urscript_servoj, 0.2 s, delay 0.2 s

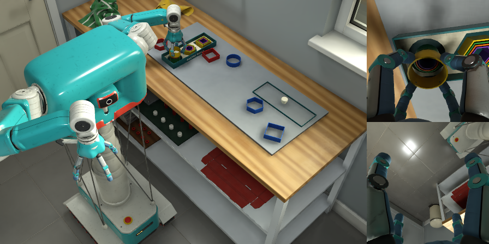R joints 108 66 -70 96 -64 106 148, 431 -241 387, 0 0 -100, 0 100 0, 126, tips 0 -73 123, 72 0 123, 0 72 123, -72 0 123. L joints -66 12 69 131 -110 101 77, -108 549 79, 0 0 -100, -57 82 0, 54, tips 0 33 123, 34 0 123, 0 -34 123, -33 0 123. Torso joints 415. Base. Camera 1206 -560 1459, -50 44 -75, 67 74 -2
servoj([1.8904, 1.1582, -1.2296, 1.6786, -1.1097, 1.8417, 2.5806]) # right
rq_move(0) # right
set_thumb([0.000, -0.073, 0.123]) # right
set_index([0.072, 0.000, 0.123]) # right
set_middle([0.000, 0.072, 0.123]) # right
set_ring([-0.072, 0.000, 0.123]) # right
servoj([-1.1603, 0.2153, 1.2094, 2.2876, -1.9118, 1.7701, 1.3461]) # left
rq_move(147) # left
set_thumb([0.000, 0.033, 0.123]) # left
set_index([0.034, 0.000, 0.123]) # left
set_middle([0.000, -0.034, 0.123]) # left
set_ring([-0.033, 0.000, 0.123]) # left
set_torso([0.415])
set_base([0.000, 0.000, 0.0000])

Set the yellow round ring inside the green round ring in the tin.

servoj([1.8875, 1.1586, -1.2304, 1.6814, -1.1111, 1.8387, 2.5811]) # right
servoj([-1.1368, 0.1974, 1.2155, 2.2838, -1.9314, 1.7837, 1.3280]) # left
rq_move(177) # left
set_thumb([0.000, 0.026, 0.121]) # left
set_index([0.023, 0.000, 0.120]) # left
set_middle([0.000, -0.023, 0.120]) # left
set_ring([-0.022, 0.000, 0.120]) # left
set_torso([0.416])
